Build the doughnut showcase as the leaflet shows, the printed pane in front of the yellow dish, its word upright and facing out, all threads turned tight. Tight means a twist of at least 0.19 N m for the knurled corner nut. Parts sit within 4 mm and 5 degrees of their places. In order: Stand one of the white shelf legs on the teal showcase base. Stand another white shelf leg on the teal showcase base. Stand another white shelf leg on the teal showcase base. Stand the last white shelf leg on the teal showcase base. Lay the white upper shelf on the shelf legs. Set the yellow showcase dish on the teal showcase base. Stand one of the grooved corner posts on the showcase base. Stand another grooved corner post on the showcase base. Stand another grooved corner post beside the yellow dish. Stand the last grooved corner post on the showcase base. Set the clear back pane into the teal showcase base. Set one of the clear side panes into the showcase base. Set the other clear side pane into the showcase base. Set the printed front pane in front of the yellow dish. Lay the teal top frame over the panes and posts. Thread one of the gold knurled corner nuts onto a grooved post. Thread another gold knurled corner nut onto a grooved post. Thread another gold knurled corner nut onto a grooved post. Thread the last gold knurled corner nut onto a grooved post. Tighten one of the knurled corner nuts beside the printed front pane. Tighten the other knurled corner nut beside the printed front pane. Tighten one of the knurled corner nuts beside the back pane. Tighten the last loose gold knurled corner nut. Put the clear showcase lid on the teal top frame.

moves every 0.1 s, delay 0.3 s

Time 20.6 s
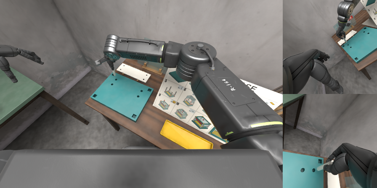C559 R458609360500600500447501585003t513527605i514547606m505537556r491535550l482534546e541556312 L398569317500600500458500409081t513510603i518411604m503410605r489410602l476412586e372557232 E500558

hold
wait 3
R502499498
R503499498
hold
hold
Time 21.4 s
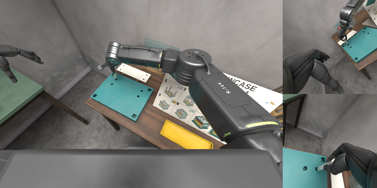C559 R458614360500600499447501585003t513527605i514547606m505537556r491535550l482534546e541561312 L398569317500600500458500409081t513510603i518411604m503410605r489410602l476412586e372557232 E500558

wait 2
R500501499501500500500
R499503499502500500500
R499504499
R499505499503500500500
R499505499
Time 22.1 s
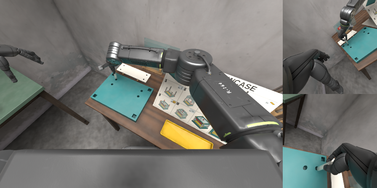C559 R458614360500600500447501585003t513527605i514547606m505537556r491535550l482534546e541561312 L398569317500600500458500409081t513510603i518411604m503410605r489410602l476412586e372557232 E500558

R499505499503500500500
R500505499
R500504499e497508498
R501504499e497511498
R501503499e498513497
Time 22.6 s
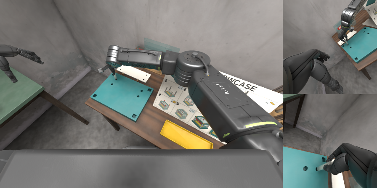C559 R457616360501600503447498585003t513527605i514547606m505537556r491535550l482534546e540562311 L398569317500600500458500409081t513510603i518411604m503410605r489410602l476412586e372557232 E500558

R501504499
R501504499
R501505499
R501505499
R501506499
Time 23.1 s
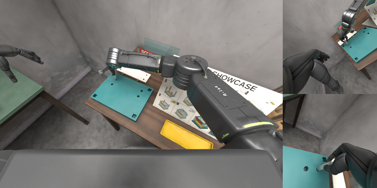C559 R457618360501600504447497585003t513527605i514547606m505537556r491535550l482534546e540566311 L398569317500600500458500409081t513510603i518411604m503410605r489410602l476412586e372557232 E500558

R501507499
R501507499
R501507499
R501506499
R501506499
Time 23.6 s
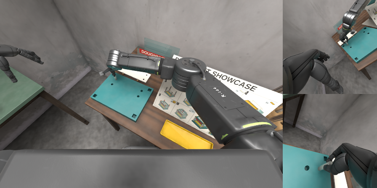C559 R457621360501600504447497585003t513527605i514547606m505537556r491535550l482534546e540568310 L398569317500600500458500409081t513510603i518411604m503410605r489410602l476412586e372557232 E500558

R501504499
hold
hold
Rt500505499i500496499m500500501
Rt500502500i500499500m500500501
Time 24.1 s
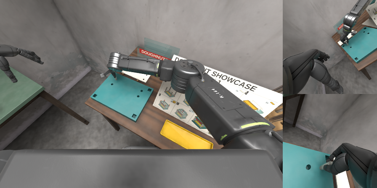C559 R457624360500600504447497585002t513527605i514547606m505537556r491535550l482534546e539569310 L398569317500600500458500409081t513510603i518411604m503410605r489410602l476412586e372557232 E500558

Rt500499500i500501500m500500499
Rt500498500i500501500m500500499
Rt500497500i500502500
Rt500497500i500504500
Rt500493500i499510500m500499502r500499502l500500501
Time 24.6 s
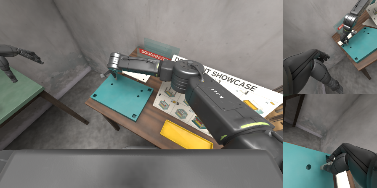C559 R457624360501600504447497585003t513526605i514547606m505537557r491535550l482534546e539569310 L398569317500600500458500409081t513510603i518411604m503410605r489410602l476412586e372557232 E500558

Rt500491500i499512500m500500504r500498503l501499502
Rt500494500m500500504r500499504l501499503
Rt500498499i500505499m500501504r500499502
Ri500502499m500500502r500500502
Rm500500502l500500501
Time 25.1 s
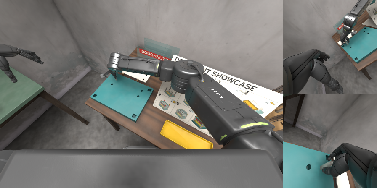C559 R457624360501600504447497585016t513518605i513558606m505536559r491534553l482533547e539569310 L398569317500600500458500409081t513510603i518411604m503410605r489410602l476412586e372557232 E500558

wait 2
R501498499
R501492499
R501484498
R501477498
R501472497
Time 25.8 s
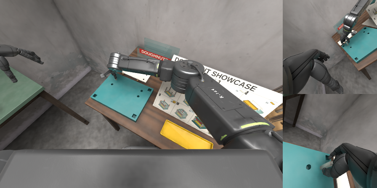C559 R457624360501600504447497585018t513518604i513561605m505536562r491534555l482533550e539569310 L398569317500600500458500409081t513510603i518411604m503410605r489410602l476412586e372557232 E500558

R504471487
R508473475e516485506
R513479461
R516487451
R518495446
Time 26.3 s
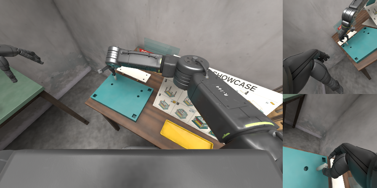C559 R458615358500600504447497585018t513518604i513561605m505536562r491534555l482533550e541566311 L398569317500600500458500409081t513510603i518411604m503410605r489410602l476412586e372557232 E500558

R517500447e522499501
R515502454e515491502
R511503464e509489502
R507502477
hold
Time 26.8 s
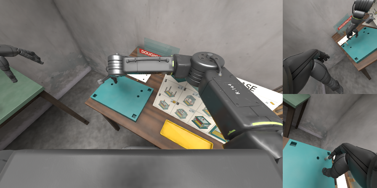C559 R463611339500600505447496585018t513518604i513561605m505536562r491534555l482533550e552564312 L398569317500600500458500409081t513510603i518411604m503410605r489410602l476412586e371557232 E500558

hold
hold
hold
B498497500
B493487499
B485472497
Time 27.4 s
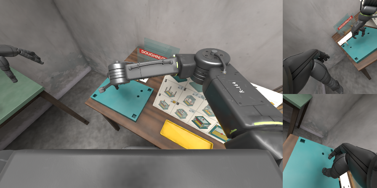C559 R466611332500600504447497585018t513518604i513561605m505536562r491534555l482533550e554561313 L398569318500600500458500409081t513510603i518411604m503410605r489410602l476412586e372557232 E500558

R505498497 B479460496
B476455495
B477458495
B482468496
B490483498
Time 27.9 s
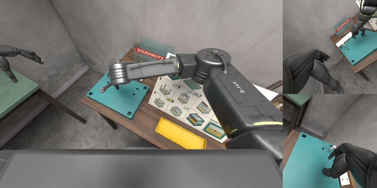C559 R467611331501600504447497585018t513518604i513561605m505536562r491534555l482533550e557561312 L399569317500600500458500409081t513510603i518411604m503410605r489410602l476412586e373557231 E500558

hold
hold
hold
hold
hold
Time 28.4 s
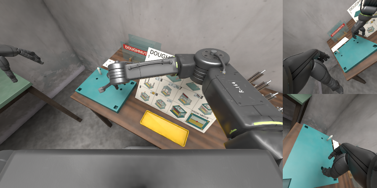C559 R465611333500600504447497585018t513518604i513561605m505536562r491534555l482533550e553561314 L397569318500600500458500409081t513510603i518411604m503410605r489410602l476412586e370557233 E500558

hold
hold
hold
hold
hold
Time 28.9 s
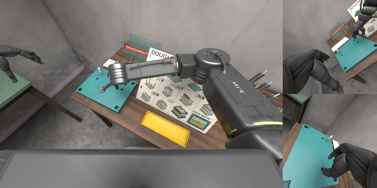C559 R466611332500600504447497585018t513518604i513561605m505536562r491534555l482533550e554561313 L398569317500600500458500409081t513510603i518411604m503410605r489410602l476412586e371557232 E500558

R501484498500501500500e497480503
R501467498e496460504
R500449499500502500500e495437503 Le500499501
R500437499500503500500e496430499
R501432499500504500500e497428494
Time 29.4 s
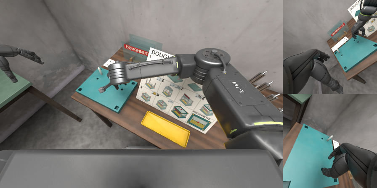C559 R466611332500600504447497585018t513518604i513561605m505536562r491534555l482533550e554560313 L398569317500600500458500409081t513510603i518411604m503410605r489410602l476412586e371557232 E500558

R504431498500504500500e499431489
R518440500500504500500e513440486
R535452502499504500500e530456486
R553467503499504500500e548474487
R563478504499504500500e558488487
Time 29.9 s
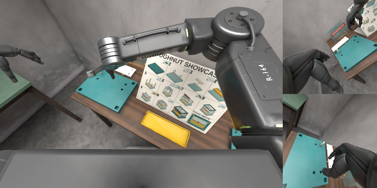C559 R466587332500600504451497587019t513518604i513561605m505536562r491534555l482533550e553533312 L398569317500600500458500409081t513510603i518411604m503410605r489410602l476412586e372557232 E500558

R569486503500504500500e563496484
R571490502500504500500e564500480
R571492501499504499500e564503476
R572493500499504499500e563505471
R572494498499503499500e562508467
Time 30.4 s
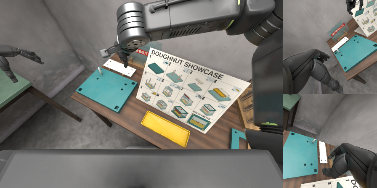C559 R485573333500600504456497589018t513518604i513561605m505536562r491534555l482533550e571521307 L398569318500600500458500409081t513510603i518411604m503410605r489410602l476412586e371557232 E500558

R572495497499503500500e560511462
R572495496499504500500
R572496494499504499500
R572497493500504499500
R572497491500504499500
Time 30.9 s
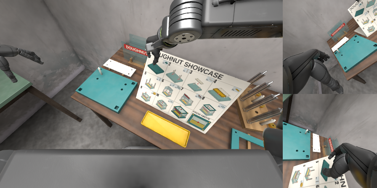C559 R513570334500600503460497592018t513518604i513561605m505536562r491534555l482533550e597523295 L397569318500600500458500409081t513510603i518411604m503410605r489410602l476412586e371557232 E500558

R572497490500504499500
R572497488499504499500
R572498487499504499500
R571499485499504499500
R571499484499504499500
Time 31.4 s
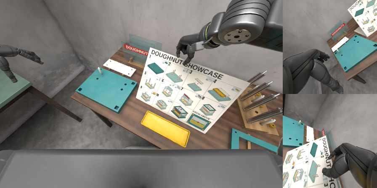C559 R541568331500600503465497594018t513518604i513561605m505536562r491534555l482533550e618531274 L397569318500600500458500409081t513510603i518411604m503410605r489410602l476412586e371557232 E500558

R570499482499504499500
R570499481499504500500
R570500479500504499500
R570500478500504499500
R569501477499504499500e499524454
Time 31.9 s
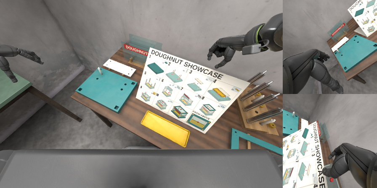C559 R570567326500600502470498595018t513518604i513561605m505536562r491534555l482533550e628543250 L397569318500600500458500409081t513510603i518411604m503410605r489410602l476412586e371557232 E500558

R569501475499504499500e497519457
R568502474499504499500e495512458
R568502472499504499500e493503459
R567502470499504499500e492494460
R566502469499504499500e492487463
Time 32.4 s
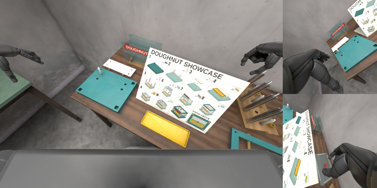C559 R597566318499600503475497597018t513518604i513561605m505536562r491534555l482533550e629552230 L397569318500600500458500409081t513510603i518411604m503410605r489410602l476412586e371557232 E500558

R565503468499504499500e491484465
R564502467499504499500e490479469 Le500501501
R563503466499504499500e489475472
R563505465499504499500e489473475
R561508465500505499500e491477482
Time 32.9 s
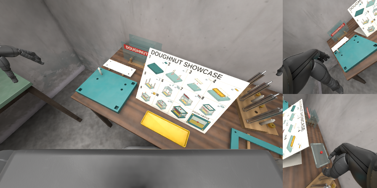C559 R624568306499600502480498598018t513518604i513561605m505536562r491534555l482533550e626551214 L397569318500600500458500409081t513510603i518411604m503410605r489410602l476412586e371557233 E500558

R554515468500505499500
R545528472500504499500
R529544481500504499500
R515557490499504500500
R505566496499504500500
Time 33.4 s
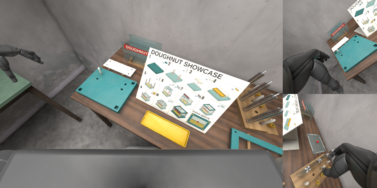C559 R649570293499600501486498599018t513518604i513561605m505536562r491534555l482533550e622542205 L397569318500600500458500409081t513510603i518411604m503410605r489410602l476412586e371557233 E500558

R501569499499504500500
R499568500500504499500
R499565500500504499500
R499555499
R499543499
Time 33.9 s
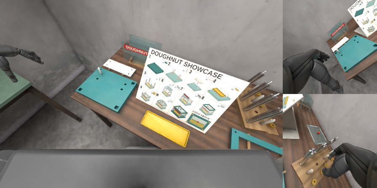C559 R657593288499600501491499600019t513518604i513561605m505536562r491534555l482533550e621545203 L397569318500600500458500409081t513510603i518411604m503410605r489410602l476412586e371557233 E500558

R499526499500501500500
hold
R500504499
hold
hold
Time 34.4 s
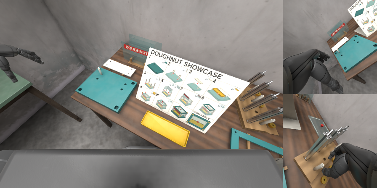C559 R656614288500600501495499600019t513518604i513561605m505536562r491534555l482533550e622549205 L397569318500600500458500409081t513510603i518411604m503410605r489410602l476412586e371557233 E500558

hold
hold
hold
R498500500
hold
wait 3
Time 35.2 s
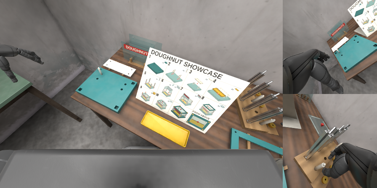C559 R656615288500600501495499600019t513518604i513561605m505536562r491534555l482533550e622549206 L397569318500600500458500409081t513510603i518411604m503410605r489410602l476412586e371557233 E500558

R500510500
R501520500
R501528500
R500527500
R500518500
hold
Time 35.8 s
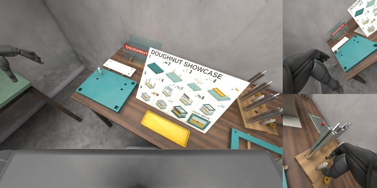C559 R656619288500600501495499600019t513518604i513561605m505536562r491534555l482533550e623550206 L397569318500600500458500409081t513510603i518411604m503410605r489410602l476412586e371557233 E500558

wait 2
Rt500501500i500498500
Rt500504500i500496500
hold
Ri500496500
Rt500503500i500496500
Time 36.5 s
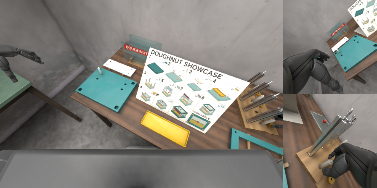C559 R656625289500600501495499600018t513518604i513561605m505536562r491534555l482533550e624552208 L397569318500600500458500409081t513510603i518411604m503410605r489410602l476412586e371557233 E500558

Ri500496500
Ri500496500
Rt499503500i500496500
Ri500496500
Ri500496500
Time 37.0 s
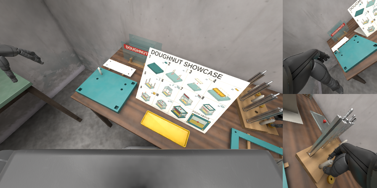C559 R656625289500600501495499600011t513523604i513555605m505536562r491534555l482533550e624552208 L397569318500600500458500409081t513510603i518411604m503410605r489410602l476412586e371557233 E500558

Rt500503500i500496500
Ri500495500
Rt501500500i500498499
Rt501504499i501494498m500500499r500500499l500500499
R500499499t500507498i501493497m500500497r500500497l501500498
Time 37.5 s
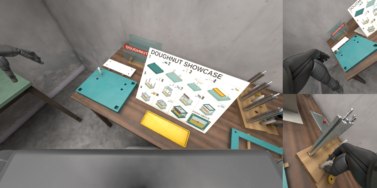C559 R656625289500600501495499600005t512525604i513550606m505536562r491534555l482533550e624552208 L397569318500600500458500409081t513510603i518411604m503410605r489410602l476412586e371557233 E500558

R500491499t500508498
R500481499m500500497l501501498
R500467499m500500497r500500498l501500498
R499455499500499500500r500500498l500500498
R499443499m500500497r500500498l500500498
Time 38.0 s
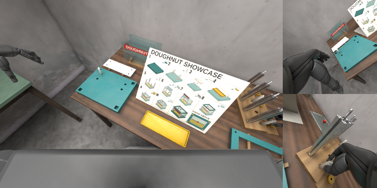C559 R656625288500600501495499600004t512526604i513548605m505537560r491534553l482533548e623552208 L397569318500600500458500409081t513510603i518411604m503410605r489410602l476412586e371557233 E500558

R499436499500498500500
R500431499500498500500m500500497r500501498l500501499
R500429500
R500428499500498501500e499491499
R499429500500497501500
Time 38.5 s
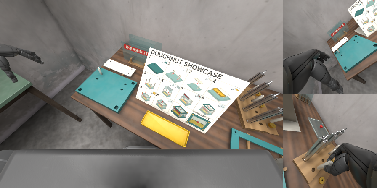C559 R656606288500600501494499600004t512526604i513548605m506537556r492534550l482533545e622547204 L397569318500600500458500409081t513510603i518411604m503410605r489410602l476412586e371557233 E500558

R495433504t501507498m500501500r500501499l500501499
R489440511500497500500e504484512
R477457526e505481516
R465476539500498500500
R456491549500498500500
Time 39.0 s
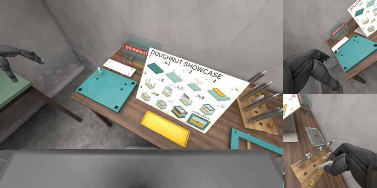C559 R656578289500600501491499600004t512526604i513548605m506537554r492535549l482534544e621543204 L397569318500600500458500409081t513510603i518411604m503410605r489410602l476412586e371557233 E500558

R452499551500498501500
R450503550501497501500
R449505549
R447506548501498500500
R447506547501498500500
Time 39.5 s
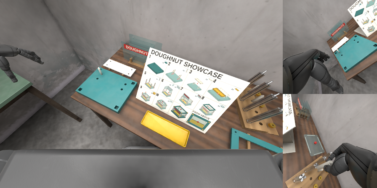C559 R643567303500600500488500599004t513526604i513548605m506538554r492535548l482535544e624537212 L397569318500600500458500409081t513510603i518411604m503410605r489410602l476412586e371557233 E500558

R446506546501498500500
R445507545501498500500
R444507543501498500500
R444508542501497501500
R443508540
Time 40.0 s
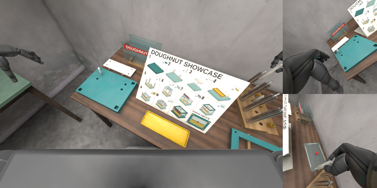C559 R622569323500600500485500599004t513526604i513548605m506538554r492535548l482535544e628540228 L397569318500600500458500409081t513510603i518411604m503410605r489410602l476412586e371557233 E500558

R442509539501498500500e493521558
R441509538500498500500e488519558
R440509537501498500500
R439510535501497500500
R439511534e476513555
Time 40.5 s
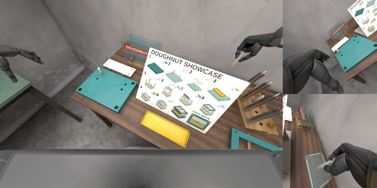C559 R599573341499600500482500598004t513526604i513548605m506538554r492535548l482535544e628549250 L397569318500600500458500409081t513510603i518411604m503410605r489410602l476412586e371557232 E500558

R438511533501498500500e474507552
R438510532500498500500e471498551
R437511530500498500500e469493548
R437511528501498500500e466494546
R436512527501498500500
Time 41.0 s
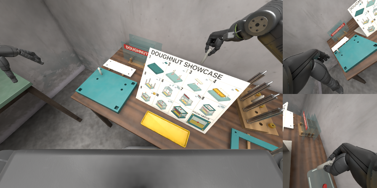C559 R574578356499600500479500598004t513526604i513548605m506538554r492535548l482535544e620555273 L397569318500600500458500409081t513510603i518411604m503410605r489410602l476412586e371557232 E500558

R436512526501498500500
R436512525501498500500
R435513523501498500500
R435514521501498501500
R434515520501497501500
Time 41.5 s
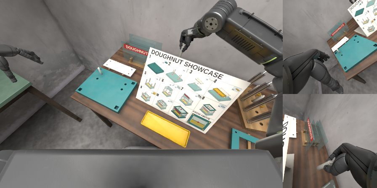C559 R548582368500600500476500597004t513526604i513548605m506538554r492535548l482535544e606553292 L397569318500600500458500409081t513510603i518411604m503410605r489410602l476412586e371557232 E500558

R434515519e445504527
R435516518501498500500e442503524
R435517516501498500500e441501520
R435518515501498500500
R437522513501498500500
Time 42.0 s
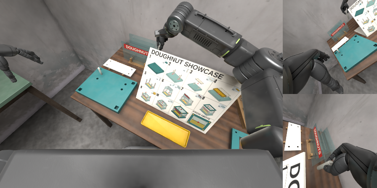C559 R521588377499600500473500596004t513526604i513548605m506538554r492535548l482535544e585556306 L397569317500600500458500409081t513510603i518411604m503410605r489410602l476412586e371557232 E500558

R443526512501498501500
R461530508
R480530504501499501500
R495522500
R501512499
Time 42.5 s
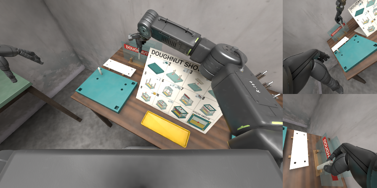C559 R495596384500600500470500595004t513526604i513548605m506538554r492535548l482535544e560558313 L397569317500600500458500409081t513510603i518411604m503410605r489410602l476412586e371557232 E500558

hold
hold
hold
hold
hold
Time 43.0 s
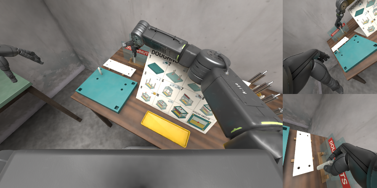C559 R489604385499600500469499595004t513526604i513548605m506538554r492535548l482535544e554562313 L398569317500600500458500409081t513510603i518411604m503410605r489410602l476412586e371557232 E500558

hold
R503499499
hold
hold
R502499498
hold
